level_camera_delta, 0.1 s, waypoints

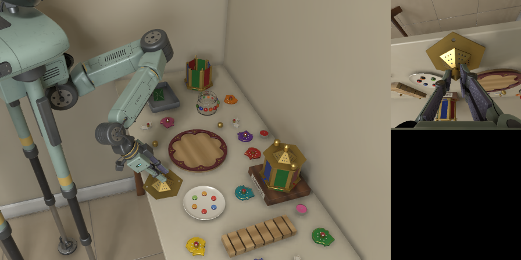R -98 947 855, 57 82 9, -17 1 99, 18. Base. Camera 1775, 1 66 75, 100 -2 0

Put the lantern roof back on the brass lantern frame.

R501457506500500500491 B501500500
